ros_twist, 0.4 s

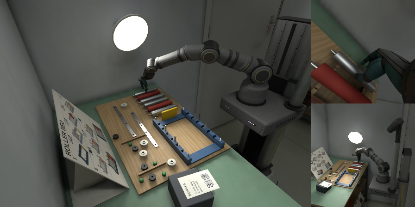R 481 -451 43, 0 4 -100, 1 -100 -4, 21, tips 13 16 104, 13 62 105, 6 36 62. Base. Camera 902 542 647, -37 -74 -55, -88 47 -4

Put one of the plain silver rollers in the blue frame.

twist: {linear: {x: -0.001, y: 0.043, z: 0.000}, angular: {x: 0.00, y: 0.00, z: 0.00}}
gripper: {position: 0.020}
thumb: {thumb_x: 0.000, thumb_y: 0.000, thumb_z: 0.000}
index: {index_x: 0.000, index_y: 0.000, index_z: 0.000}
middle: {middle_x: 0.000, middle_y: 0.000, middle_z: 0.000}
cmd_vel: {linear: {x: 0.000, y: 0.000}, angular: {z: 0.000}}
